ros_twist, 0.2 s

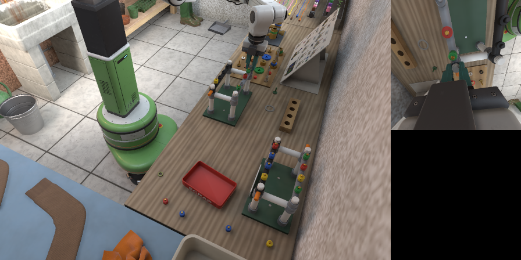R 691 49 171, -1 0 -100, -100 0 1, 18. Base. Camera 895 -963 837, -29 61 -74, 90 43 1

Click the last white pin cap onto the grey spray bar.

twist: {linear: {x: 0.000, y: 0.000, z: -0.040}, angular: {x: 0.00, y: 0.00, z: 0.00}}
gripper: {position: 0.000}
cmd_vel: {linear: {x: 0.000, y: 0.000}, angular: {z: 0.00}}
